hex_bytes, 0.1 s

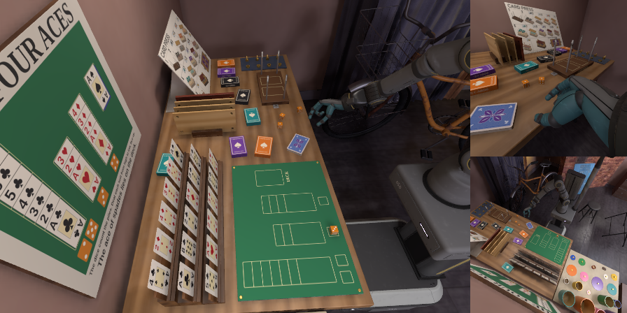R 278 654 714, -57 75 -33, -50 0 86, 20, tips 13 16 105, 13 62 106, 6 37 62. Base. Camera 1524, -3 77 64, 100 4 0

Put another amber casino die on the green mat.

79690D7AA78579D8A5BED800800800800800800800800800800800800
